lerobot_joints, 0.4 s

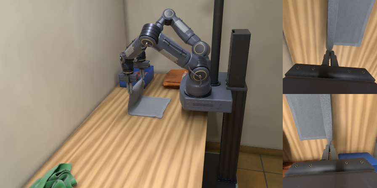R joints 10 47 33 100 -51 60 -35, 463 -111 164, -3 0 -100, 100 -8 -3, 3. L joints 12 44 30 98 -49 58 -50, 480 148 164, -1 0 -100, -100 8 1, 4. Torso joints 576. Base. Camera 15 1540 809, 25 -88 -41, -97 -25 -5
{"right_j1.pos": 10.2, "right_j2.pos": 46.8, "right_j3.pos": 33.4, "right_j4.pos": 99.8, "right_j5.pos": -51.0, "right_j6.pos": 59.9, "right_j7.pos": -34.5, "right_grip.pos": 3, "left_j1.pos": 12.2, "left_j2.pos": 44.4, "left_j3.pos": 29.6, "left_j4.pos": 98.3, "left_j5.pos": -49.2, "left_j6.pos": 58.2, "left_j7.pos": -50.2, "left_grip.pos": 4, "t1.pos": 575.5, "forward.pos": 0.0, "left.pos": 0.0, "turn_left.pos": 0.0}

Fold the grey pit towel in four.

{"right_j1.pos": 9.6, "right_j2.pos": 43.0, "right_j3.pos": 32.5, "right_j4.pos": 114.1, "right_j5.pos": -55.3, "right_j6.pos": 51.8, "right_j7.pos": -24.3, "right_grip.pos": 0, "left_j1.pos": 12.9, "left_j2.pos": 39.0, "left_j3.pos": 27.5, "left_j4.pos": 113.7, "left_j5.pos": -53.4, "left_j6.pos": 48.7, "left_j7.pos": -42.0, "left_grip.pos": 0, "t1.pos": 575.4, "forward.pos": 0.0, "left.pos": 0.0, "turn_left.pos": 0.0}
